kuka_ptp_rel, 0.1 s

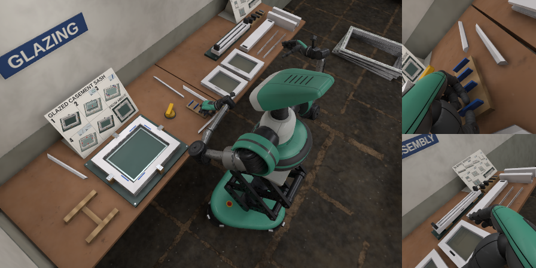R joints -16 29 98 135 81 -91 60, 253 -527 303, 78 35 -52, 41 -91 0, 96, tips 15 -12 123, 21 106 124, 4 106 125, -13 107 122, -28 104 102. L joints 64 11 -79 105 11 -104 76, 463 -61 15, 11 14 -98, -99 -2 -11, 5, tips 17 -33 106, 18 -61 108, 6 -44 75, -10 -40 66, -21 -39 60. Torso joints 202. Base. Camera -4 783 1263, 27 -47 -84, -82 -57 5

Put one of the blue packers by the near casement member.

L: GRIP(0.1)
